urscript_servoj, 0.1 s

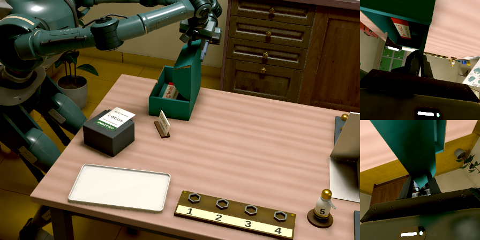R joints 106 7 -94 44 -52 85 136, 578 21 209, -7 48 -88, -99 8 13, 35. L joints 87 26 -81 57 -45 73 109, 590 47 147, -7 -81 -58, 100 -8 0, 7. Torso joints 279. Base. Camera 781 -1567 977, -13 82 -56, 98 18 4
servoj([1.8490, 0.1154, -1.6472, 0.7725, -0.9092, 1.4822, 2.3698]) # right
rq_move(174) # right
servoj([1.5233, 0.4618, -1.4200, 0.9963, -0.7912, 1.2667, 1.9093]) # left
rq_move(239) # left
set_torso([0.279])
set_base([0.000, 0.000, 0.0000])

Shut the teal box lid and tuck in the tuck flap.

servoj([1.8437, 0.1143, -1.6510, 0.7728, -0.9147, 1.4745, 2.3659]) # right
rq_move(175) # right
servoj([1.5204, 0.4790, -1.4169, 1.0212, -0.7873, 1.2468, 1.9274]) # left
rq_move(151) # left
